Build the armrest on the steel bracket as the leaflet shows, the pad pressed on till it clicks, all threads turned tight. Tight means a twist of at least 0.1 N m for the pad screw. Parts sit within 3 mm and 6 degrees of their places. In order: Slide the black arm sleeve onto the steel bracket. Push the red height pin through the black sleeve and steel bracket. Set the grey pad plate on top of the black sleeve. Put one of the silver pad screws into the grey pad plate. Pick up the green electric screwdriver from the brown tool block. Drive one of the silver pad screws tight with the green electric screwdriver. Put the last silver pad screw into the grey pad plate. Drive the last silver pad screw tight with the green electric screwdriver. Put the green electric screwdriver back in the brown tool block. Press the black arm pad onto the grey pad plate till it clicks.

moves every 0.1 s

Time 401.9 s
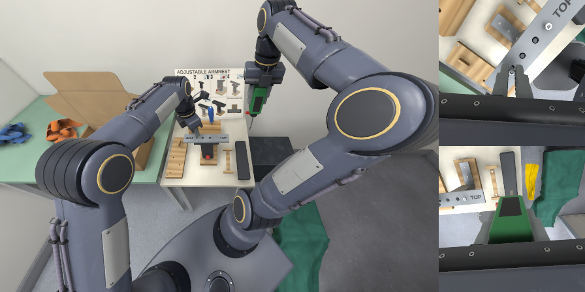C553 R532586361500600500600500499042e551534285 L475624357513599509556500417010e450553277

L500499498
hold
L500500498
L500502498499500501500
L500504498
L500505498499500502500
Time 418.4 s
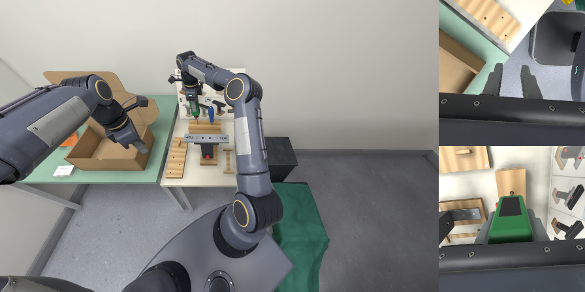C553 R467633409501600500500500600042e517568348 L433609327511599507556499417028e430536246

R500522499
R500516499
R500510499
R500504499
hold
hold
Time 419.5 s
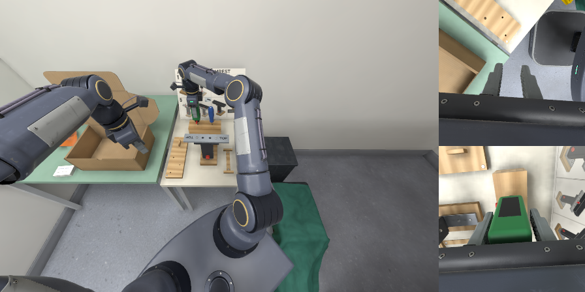C553 R467640409501600500500500600061e518570350 L433609327511599507556499417028e430536246

hold
hold
hold
R500492498
R500479498
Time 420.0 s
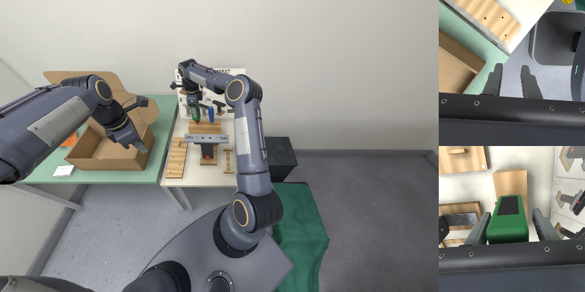C553 R467639409501600500500500600062e518570349 L433609327511599507556499417028e430536246

R500465498
R500453499
R508455490500506500518
R523469474500516500500
R537485461500524500500
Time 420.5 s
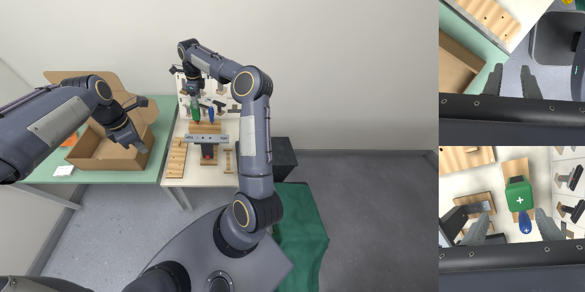C553 R474619402500600500516500599078e522560343 L433609327511599507556499417028e430536246

R543495456500529500500
R545500454500531500500
R545502452500533500500
R543501453499533500500
R544501453499533500500
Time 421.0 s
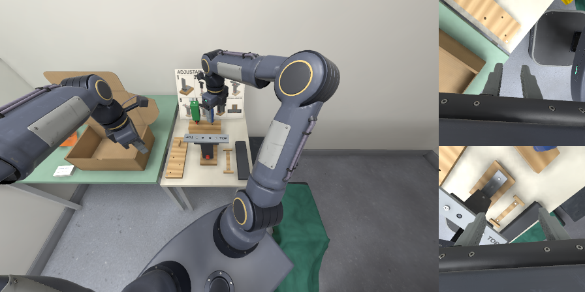C553 R498619377500600501569499572080e541541319 L433609327511599507556499417028e430536246

R545502453500533500500
R544502453500532500500
R543506455499531500500
R543513455499531500500
R539524459500527500500
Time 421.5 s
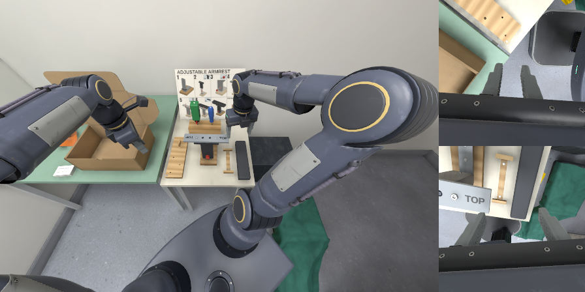C553 R522624353500600501598500520080e550534289 L433609328511599507556499417028e430536247

R532537465500522500500
R522549476499515500500
R511556488499507500500
R504558495500503499500
R501554498
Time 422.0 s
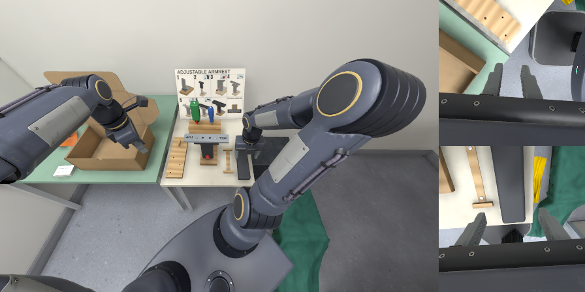C553 R530653344500600500600500501080e549534294 L433609328511599507556499417028e429536247

R500542499
R500529498
R500515499
R500505499
hold
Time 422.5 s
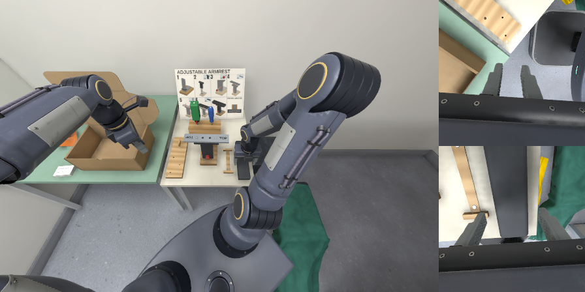C553 R530664344501600500600499501080e548538308 L433609328511599507556499417028e430536246

hold
hold
hold
R500499500
hold
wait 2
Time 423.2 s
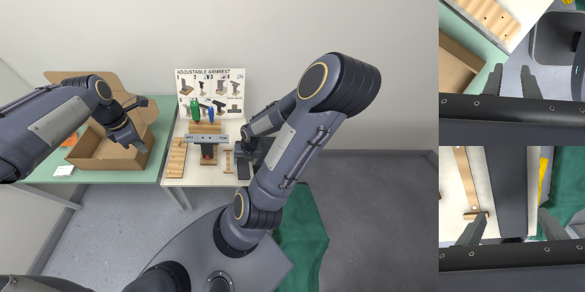C553 R530664344501600500600499501080e548538308 L433609328511599507556499417028e430536247

R500506505
R500513512500500501500e502510521
R500517517e502513527
R500518519e500514528
R499515516
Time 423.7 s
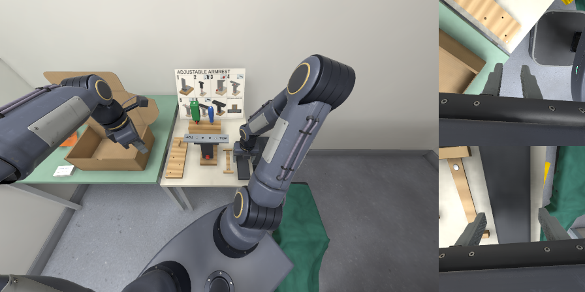C553 R530672353500600500600500501080e548544319 L433609328511599507556499417028e429536246

R500512513
R500509510
R500506506
R500503503
R500500500
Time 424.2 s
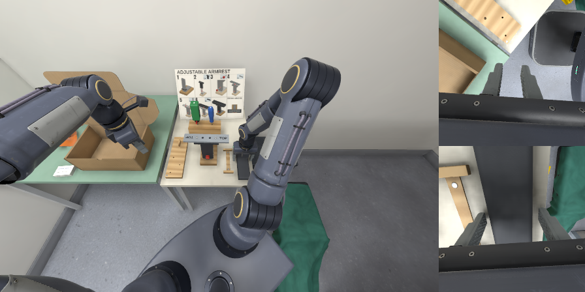C553 R530676357500600500600500501080e548548326 L433609327511599507556499417028e430536246

hold
R500499498500500500469
hold
R499499499
hold
R500499499
hold
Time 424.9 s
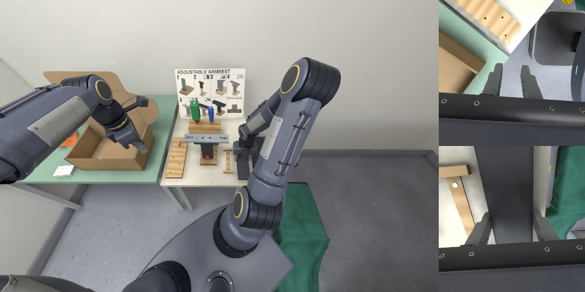C553 R529676357500600500600500501060e548548326 L433609328511599507556499417028e430536246

hold
hold
R500488499500499500500
R500474499500497500500
R499458499500488500500
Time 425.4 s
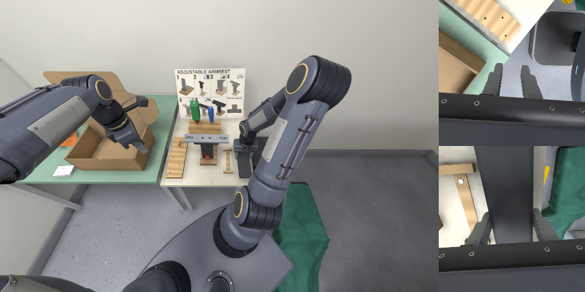C553 R530671357500600500600500503060e549545321 L433609327511599507556499417028e430536246

R499446499500478500500
R500437499500472500500
R500433499500469500500
R499431499500468500500
R496434499500469500500
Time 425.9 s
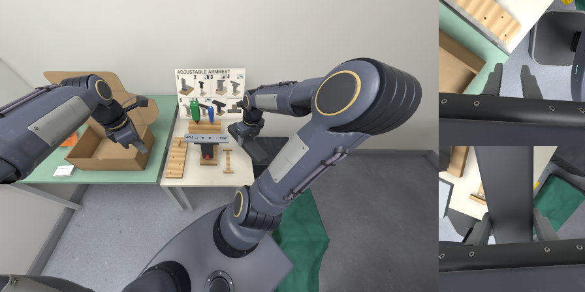C553 R530638357500600500586500552060e549535295 L433609328511599507556499417028e430536247

R486444499500469500500
R475456499500468500500
R460473499500469500500
R447486499500469500500
R440496499500470500500
